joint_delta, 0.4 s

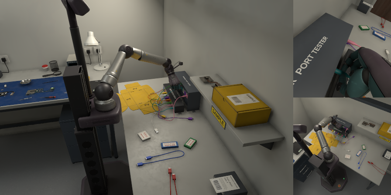R joints -56 63 -44 67 -1 65 126, 621 212 960, 29 0 -96, 0 -100 0, 0, tips 16 37 105, 19 56 107, 7 45 63, -10 43 56, -22 42 51. Torso joints 725. Base. Camera 146 -1200 1819, 13 84 -53, 98 -17 -4

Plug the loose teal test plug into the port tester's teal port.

R516511503468502511493500t505520488i505480486m500500500r500500500l501499501 B500500500
